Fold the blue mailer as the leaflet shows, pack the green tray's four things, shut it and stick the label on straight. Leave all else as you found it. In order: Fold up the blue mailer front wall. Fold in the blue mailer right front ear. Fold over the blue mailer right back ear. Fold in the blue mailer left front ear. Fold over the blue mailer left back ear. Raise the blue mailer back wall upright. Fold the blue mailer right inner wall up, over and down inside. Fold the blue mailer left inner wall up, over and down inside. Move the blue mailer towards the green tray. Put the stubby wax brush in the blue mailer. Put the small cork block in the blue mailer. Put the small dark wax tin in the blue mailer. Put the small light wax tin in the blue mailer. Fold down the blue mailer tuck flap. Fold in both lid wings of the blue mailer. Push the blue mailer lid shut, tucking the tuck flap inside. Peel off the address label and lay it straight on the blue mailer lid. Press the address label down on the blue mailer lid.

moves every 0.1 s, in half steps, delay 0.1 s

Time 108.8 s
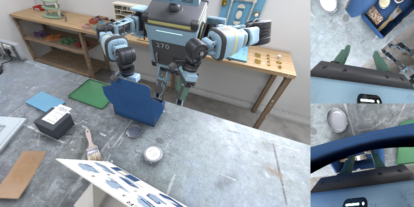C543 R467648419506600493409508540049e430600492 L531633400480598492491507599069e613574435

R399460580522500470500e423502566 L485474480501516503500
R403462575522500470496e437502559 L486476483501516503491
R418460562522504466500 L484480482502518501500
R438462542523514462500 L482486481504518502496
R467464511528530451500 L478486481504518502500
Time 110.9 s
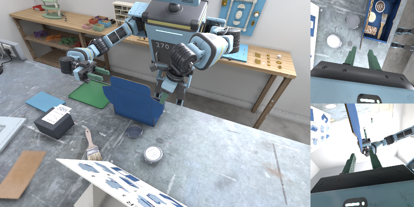C543 R449617412592500460540501592040e417628508 L512628384476597510540500592035e582582430

hold
R502502501
hold
hold
R499500502
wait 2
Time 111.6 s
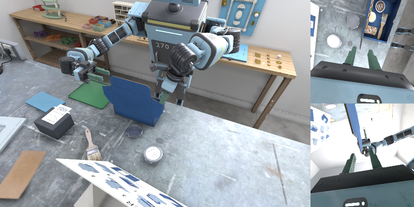C543 R449617412592500460540501592040e417629508 L512628384476597510540500592035e582582430

R530500481 L492534499502498501500
R558500462500500500484 L484564497503496499489
R555500465 L486560496e485524495
R530500482499500502470 L492530499500498500470
R511498496 L496510505500500500500
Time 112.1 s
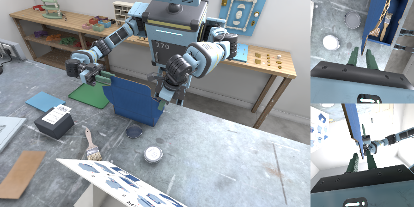C543 R459617406592500460540501592010e422628503 L510638383476597511538499593010e580586429

L498506504
hold
R502500501495500502500
R506504511462500516500
R510506522426500533500
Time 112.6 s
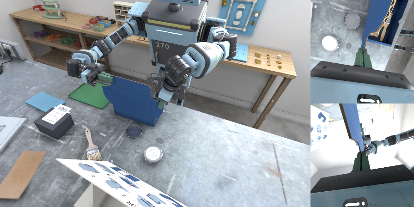C543 R459617407592500460539513591002e421630504 L509638384477597511538499592002e580587429

R513514525408500540500
R511520525402500544500e497538523
R511526520399498545500e500536520
R509530515399500545500e507536514
R507532510401500546500
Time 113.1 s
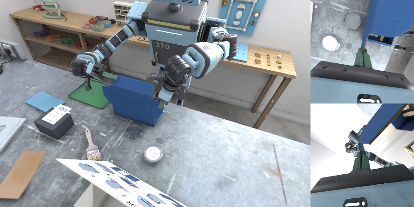C543 R462622414592499460519589541002e421640510 L509638384477597511538499592002e580587429

R505534504401500546500
R501534498401500546500
R499532493399500545500
R497530488399502545500e520512489
R495526482404502543500e517504486
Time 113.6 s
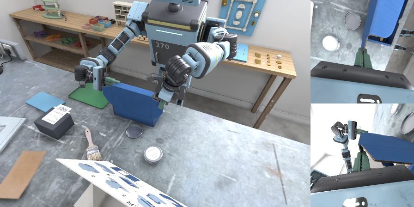C543 R462631413592500461480586453002e427647509 L509638384476596511538499592002e581587429

R495516487434502530500
R499504493473502512510
R503488503527502488507
R504476511571502468515
R492470518590502459500
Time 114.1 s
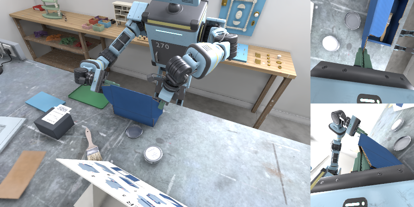C543 R462631413592501461478584451002e427646509 L509638384475596511538499593002e581587429

R475470522589502461521e466482522
R458478525569498482500e460464517
R450478524539494511505e462444501
R459482513500486544500e476424481
R474488504468478571506e487414470
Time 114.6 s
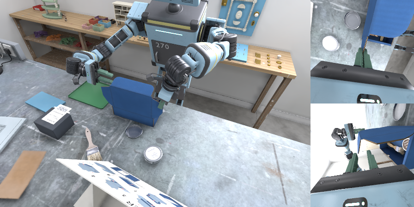C543 R452625418592518466479598495028e418635510 L509638384477597510538499592002e580587429

R482494496456472585500e493416471
R481496494453470586500e495424476
R479502493459460583500
R479504493467446579500
R481510489476438575500
